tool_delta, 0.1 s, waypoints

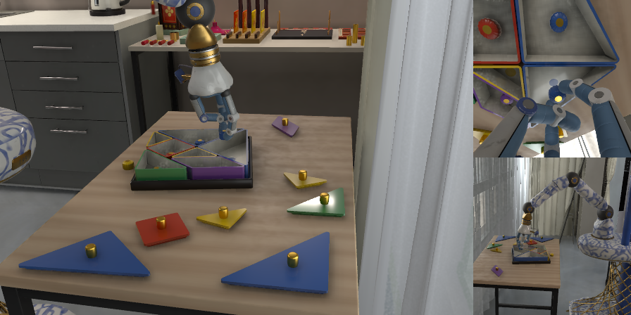R -46 336 917, 14 99 4, 95 -14 28, 27, tips 0 26 109, 17 9 147, -17 9 147. Base. Camera 409, -1 40 92, 100 3 0

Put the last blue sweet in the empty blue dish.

R490506505499499504486t500500500i492499497m509499497 B500500500
